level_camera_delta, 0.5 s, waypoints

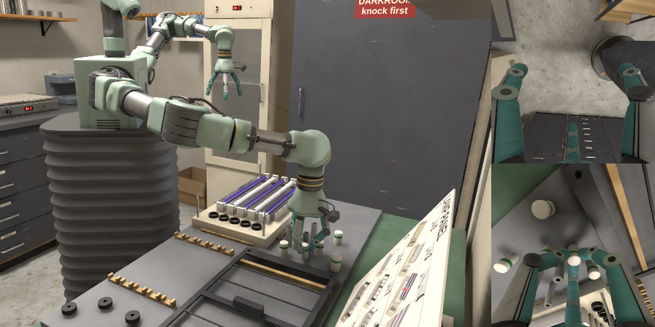R 151 462 810, 0 100 0, -100 0 4, 14, tips 0 -14 146, 14 9 146, -13 8 146. L -87 218 1677, 0 100 0, 10 0 -99, 142, tips 0 82 147, 71 -41 147, -71 -41 147. Base. Camera 1359, 1 30 95, 100 -2 0

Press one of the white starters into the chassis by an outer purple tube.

R482424512500500500501t500523485i471482478m530483477 L500500500
